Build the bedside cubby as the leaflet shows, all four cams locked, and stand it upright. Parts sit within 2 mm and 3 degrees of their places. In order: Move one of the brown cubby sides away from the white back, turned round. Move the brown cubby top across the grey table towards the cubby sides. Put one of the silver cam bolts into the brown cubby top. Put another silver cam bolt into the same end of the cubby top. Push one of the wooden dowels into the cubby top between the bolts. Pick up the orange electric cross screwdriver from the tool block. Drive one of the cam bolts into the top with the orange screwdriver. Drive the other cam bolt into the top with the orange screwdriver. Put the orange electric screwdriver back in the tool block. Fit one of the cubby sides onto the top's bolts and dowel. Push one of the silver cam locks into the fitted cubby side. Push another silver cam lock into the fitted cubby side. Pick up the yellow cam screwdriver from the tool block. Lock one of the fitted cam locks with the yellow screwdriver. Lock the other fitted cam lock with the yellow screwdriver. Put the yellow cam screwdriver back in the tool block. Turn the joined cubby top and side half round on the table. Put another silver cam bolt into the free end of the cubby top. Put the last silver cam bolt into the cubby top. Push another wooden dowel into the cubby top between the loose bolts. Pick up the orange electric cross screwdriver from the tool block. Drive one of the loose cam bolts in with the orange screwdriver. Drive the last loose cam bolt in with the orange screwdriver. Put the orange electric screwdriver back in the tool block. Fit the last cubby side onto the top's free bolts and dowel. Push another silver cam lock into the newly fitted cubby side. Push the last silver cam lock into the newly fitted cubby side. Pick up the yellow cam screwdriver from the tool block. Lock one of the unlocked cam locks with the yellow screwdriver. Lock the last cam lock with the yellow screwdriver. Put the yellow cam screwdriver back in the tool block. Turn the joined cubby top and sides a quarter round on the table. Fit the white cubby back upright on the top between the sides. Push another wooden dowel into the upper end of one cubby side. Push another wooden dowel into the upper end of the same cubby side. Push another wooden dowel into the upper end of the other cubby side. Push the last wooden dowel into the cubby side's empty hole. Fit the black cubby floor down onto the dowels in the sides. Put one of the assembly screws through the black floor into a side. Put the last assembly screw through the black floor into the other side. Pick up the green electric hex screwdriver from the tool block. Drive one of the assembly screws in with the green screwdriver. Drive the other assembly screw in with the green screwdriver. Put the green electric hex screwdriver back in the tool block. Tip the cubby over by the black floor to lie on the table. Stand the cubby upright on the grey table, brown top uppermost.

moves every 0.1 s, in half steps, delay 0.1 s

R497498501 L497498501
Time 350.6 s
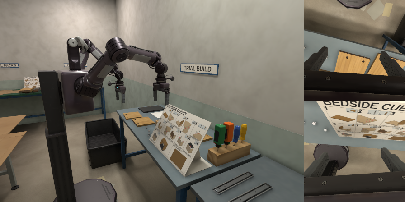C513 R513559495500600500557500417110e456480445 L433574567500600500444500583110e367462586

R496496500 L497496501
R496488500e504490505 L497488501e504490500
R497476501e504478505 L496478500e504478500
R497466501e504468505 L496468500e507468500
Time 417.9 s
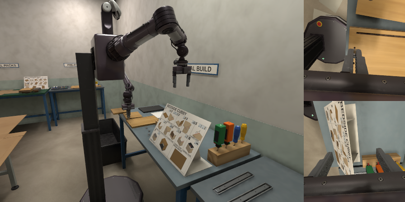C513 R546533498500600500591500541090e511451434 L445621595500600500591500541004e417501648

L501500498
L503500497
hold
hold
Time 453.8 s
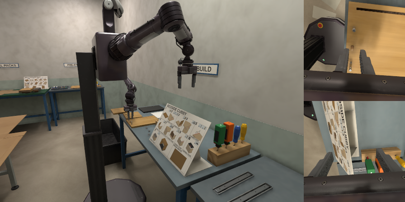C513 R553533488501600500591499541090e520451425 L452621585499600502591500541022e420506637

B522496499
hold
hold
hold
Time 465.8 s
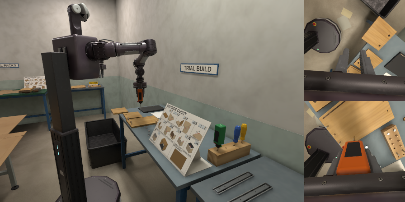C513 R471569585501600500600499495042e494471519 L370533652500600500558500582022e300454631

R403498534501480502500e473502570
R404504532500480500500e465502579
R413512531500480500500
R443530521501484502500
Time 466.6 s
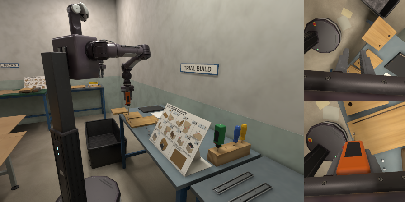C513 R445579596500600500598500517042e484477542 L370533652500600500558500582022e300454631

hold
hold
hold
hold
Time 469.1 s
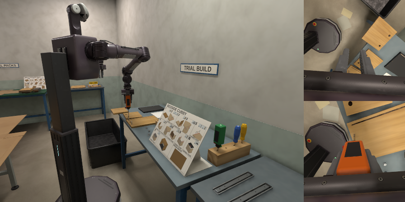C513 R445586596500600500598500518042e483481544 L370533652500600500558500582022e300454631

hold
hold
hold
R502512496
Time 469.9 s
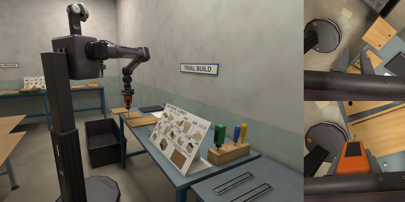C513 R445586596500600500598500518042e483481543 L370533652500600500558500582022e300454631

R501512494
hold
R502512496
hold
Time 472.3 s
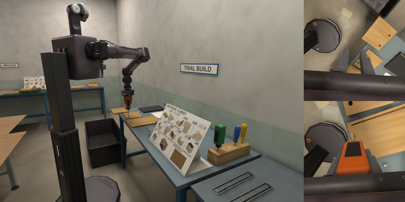C513 R445587596500600500598500519042e483482544 L370533652500600500558500582022e301454631

hold
hold
R501504494
R501490494
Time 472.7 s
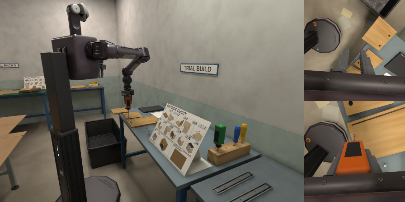C513 R445587596500600500598500519042e483482543 L370533652500600500558500582022e301454631

R500474497
R500462497
R499472496
R498488494
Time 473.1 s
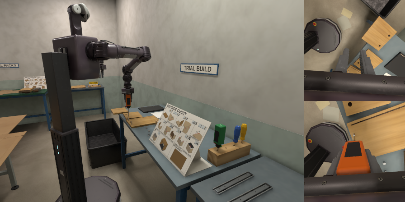C513 R445582596500600500598500517042e484479542 L370533652500600500558500582022e300454631

hold
hold
hold
hold
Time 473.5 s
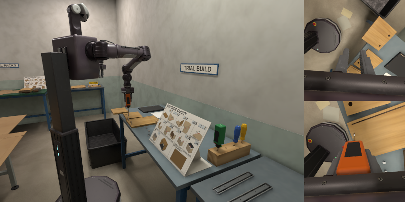C513 R445582595500600500598500517042e484479542 L370533652500600500558500582022e300454631

hold
R498498497
hold
hold
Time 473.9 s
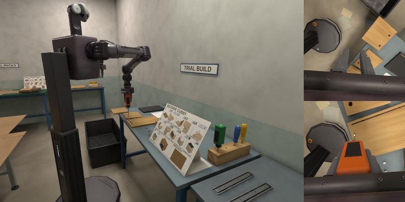C513 R445582595500600500598500517042e484479542 L370533652500600500558500582022e300454631

hold
R509490478
R519484453e522484466
R531476429e531478441 Le507498502
R538472414500500500500e537478422
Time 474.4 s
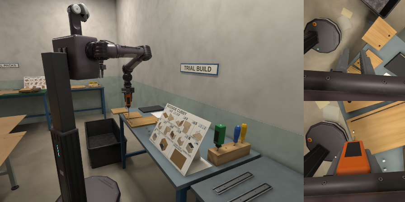C513 R447580589500600500598500517042e489476534 L370533653500600500558500582022e300454631

R535478416
R527490437
R515510466
R503522490
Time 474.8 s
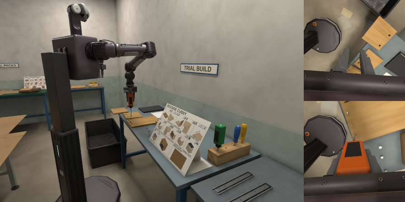C513 R454577575500600501598500517042e494474521 L370533652500600500558500582022e300454631

R498516501499500498500
R498504501
hold
hold
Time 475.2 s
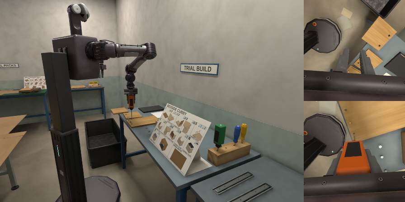C513 R455581574500600500598500517042e494476522 L370534653500600500558500582022e300454631

hold
hold
R499506498
R497514500
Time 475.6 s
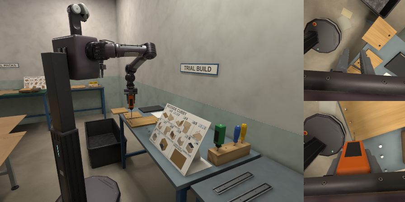C513 R455580573500600500598500517042e494476521 L370533652500600500558500582022e300454631

R498516497
R499512496
R500510497
R500508497
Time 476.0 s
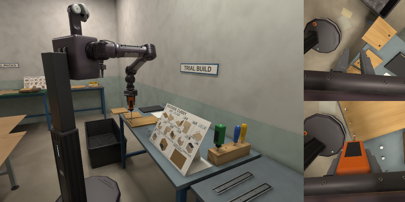C513 R454584574500600500598500517042e493478522 L370533652500600500558500582022e300454631

R499508498
R499510498
R499510496
R499510496
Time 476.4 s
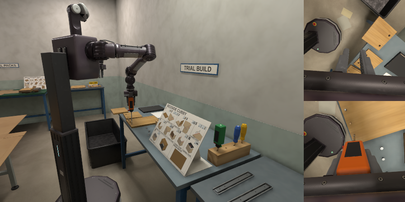C513 R454585574500600500598500518042e493479523 L370533652500600500558500582022e300454631

R501510494
hold
R501510494
hold
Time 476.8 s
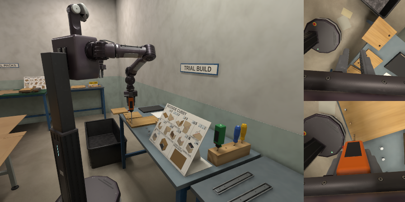C513 R454586574500600500598500518042e493479523 L370533652500600500558500582022e300454631

R499510496
hold
R499512496
hold
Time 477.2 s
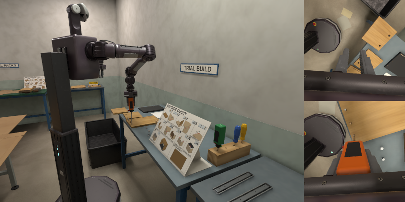C513 R454586574500600500598500518042e493479523 L370533652500600500558500582022e300454631

R501512494501502502500
hold
hold
R500512497
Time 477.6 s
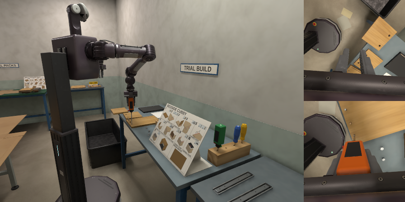C513 R454586574500600500598500518042e493480523 L370533652500600500558500582022e301454631

hold
R499512496
hold
R499512496
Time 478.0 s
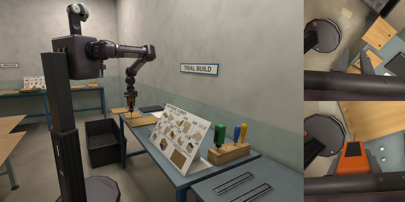C513 R454586574500600500598500518042e493480523 L370533652500600500558500582022e301454631

hold
hold
R499512496
hold
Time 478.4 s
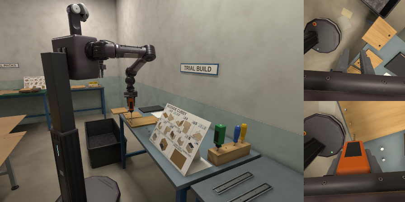C513 R454587574500600500598500518042e493480523 L370533652500600500558500582022e301454631

R499514496
hold
hold
hold
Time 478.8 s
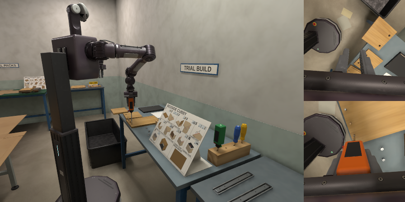C513 R454587574500600500598500518042e493480523 L370533652500600500558500582022e301454631

R500514497
hold
R499514496
hold
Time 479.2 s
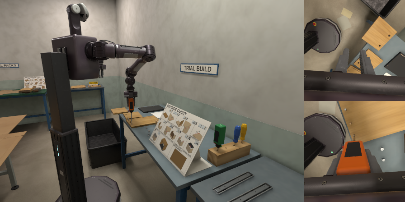C513 R454587574500600500598500518042e493480523 L370533652500600500558500582022e301454631

R501514494
hold
R499516496
hold
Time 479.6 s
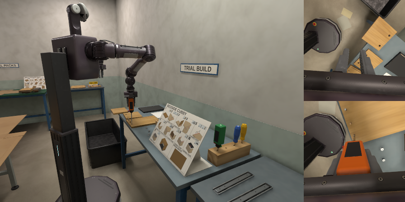C513 R454587574500600500598500518042e493480523 L370533652500600500558500582022e301454631

hold
hold
R502516496
Re498502504
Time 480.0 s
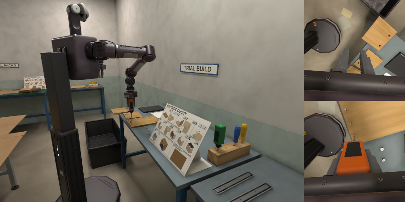C513 R454587574500600500598500519042e493480523 L370533652500600500558500582022e301454631

R499516496
hold
hold
hold
